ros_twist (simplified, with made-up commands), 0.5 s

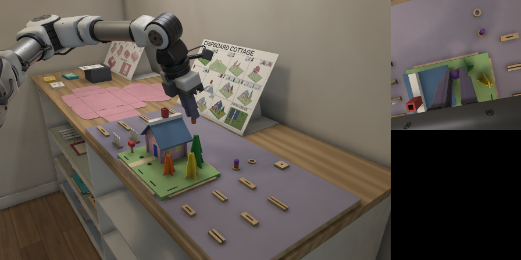R 701 -23 176, 33 1 -94, 1 -100 0, 13. Base. Camera 270 -667 481, 51 75 -42, 82 -57 -1

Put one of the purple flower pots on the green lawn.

twist: {linear: {x: -0.184, y: 0.103, z: -0.075}, angular: {x: 0.00, y: 0.00, z: 0.00}}
gripper: {position: 0.010}
cmd_vel: {linear: {x: 0.000, y: 0.000}, angular: {z: 0.000}}
